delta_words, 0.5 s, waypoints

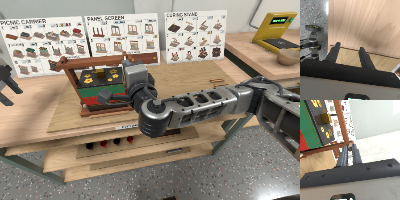R -72 207 342, -39 1 92, 0 -100 1, 13. L -487 313 319, 0 100 0, -17 0 98, 52. Base. Head -10 46. Camera 446, 0 72 69, 100 0 0

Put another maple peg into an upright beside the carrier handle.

R left 1 away 7 close 13 L right 0 B500500500 E500500
